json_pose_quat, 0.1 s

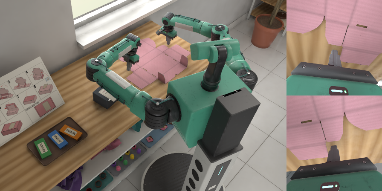R 795 -249 27, 4 -14 -99, 93 37 -2, 0. L 651 125 29, -4 13 -99, -93 -36 0, 0. Base. Camera -606 701 1293, 59 -33 -74, -43 -90 5
{"right": {"position": [0.795, -0.249, 0.027], "rotation": [0.056, 0.561, 0.824, -0.050], "gripper": 0.000}, "left": {"position": [0.651, 0.125, 0.029], "rotation": [0.041, -0.823, 0.564, 0.055], "gripper": 0.000}, "base": [0.000, 0.000, 0.000]}

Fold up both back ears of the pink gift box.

{"right": {"position": [0.795, -0.247, 0.021], "rotation": [0.090, 0.559, 0.821, -0.074]}, "left": {"position": [0.653, 0.124, 0.022], "rotation": [0.063, -0.820, 0.562, 0.089]}}
